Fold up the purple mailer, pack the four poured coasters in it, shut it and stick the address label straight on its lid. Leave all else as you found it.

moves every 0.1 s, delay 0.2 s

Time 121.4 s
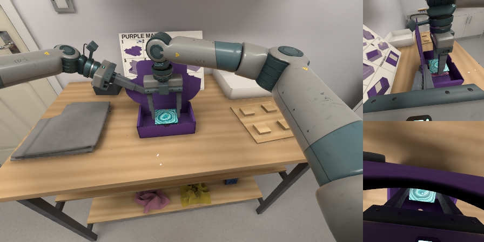C543 R485608369500600500599500511089e567547347 L464584384586550510511500401003e369541301

hold
hold
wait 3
R502500499
hold
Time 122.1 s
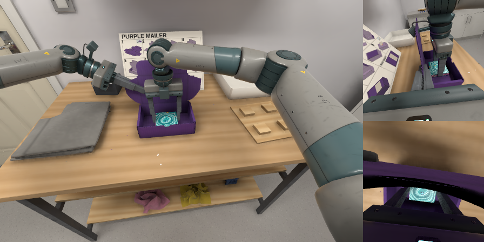C543 R485610369500600500599500511089e567548347 L464584384586550510511500401003e369541301

hold
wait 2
R501500499500500500515
hold
hold
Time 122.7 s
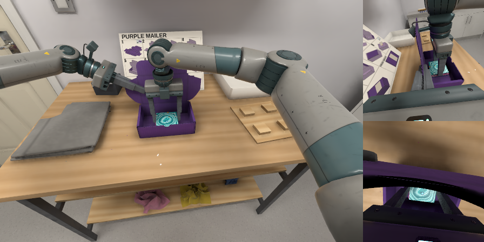C543 R485610369500600500599500511090e567548347 L464584385586550510511500401003e369541301

hold
R501490498
R501476497
R501461496
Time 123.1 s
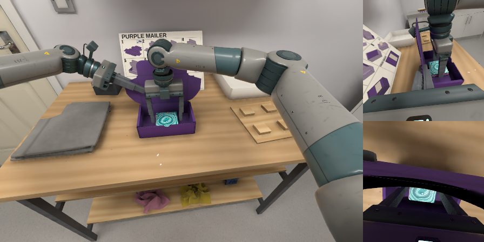C543 R485610369500600500599500511104e567548347 L464584384586550509511500401003e369541301

R501452495
R501456495
R501470496
hold
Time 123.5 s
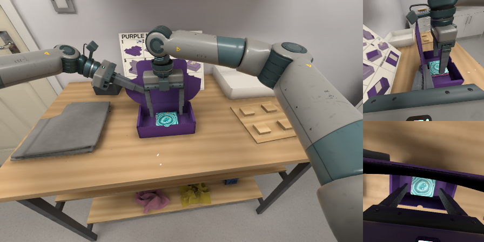C543 R485598368500600500599500511104e567541346 L464584384586550510511500401003e369541301

hold
hold
hold
hold
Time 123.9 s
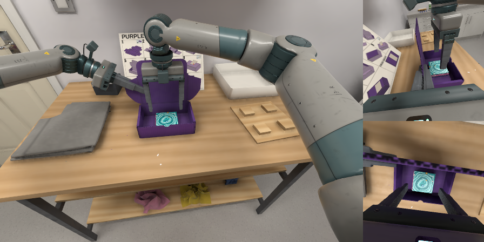C543 R485595368500600500599500511104e567539346 L464584384586550509511500401003e369541301

R509497495500505507460
R518495491500510513460
R527493488500514519460
R531492487500515521472
R532491487499516522500
